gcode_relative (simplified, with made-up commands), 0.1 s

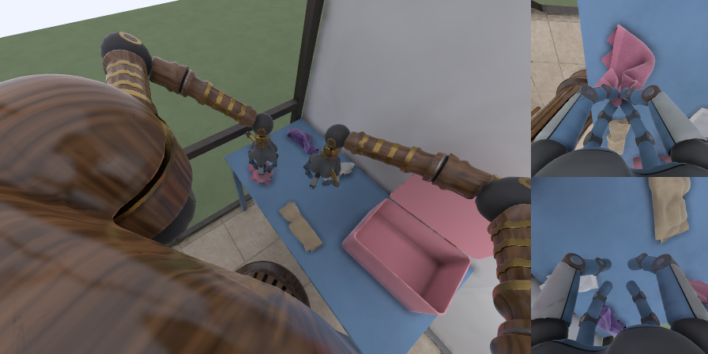R 604 106 929, 0 0 -100, 0 100 0, 47, tips 0 -34 179, 34 0 179, 0 33 179, -34 0 179. L 518 355 915, 0 0 -100, 89 46 0, 13, tips 0 16 179, 16 0 178, 0 -17 177, -16 -1 178. Base. Head 35 58. Camera 94 43 1684, 43 30 -85, 57 -82 0

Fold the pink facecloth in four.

T1 G91 G1 X0.0 Y0.0 Z0.0 A0.0 B0.0 C0.0 S47.6
T2 G91 G1 X-1.9 Y-5.9 Z-6.5 A-0.2 B0.1 C-0.7 S0.6
